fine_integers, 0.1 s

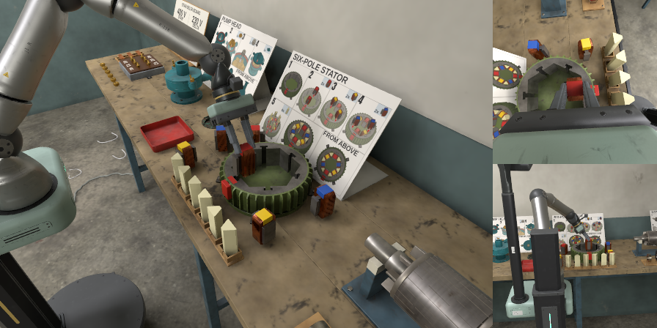R 561 -253 169, 0 -57 -82, -100 0 0, 30. Camera 222 -854 656, 39 68 -62, 86 -52 -3
56066,-25326,16920,18752,-18701,5854,2972

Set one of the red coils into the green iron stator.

56032,-25276,17158,18732,-18681,5882,0
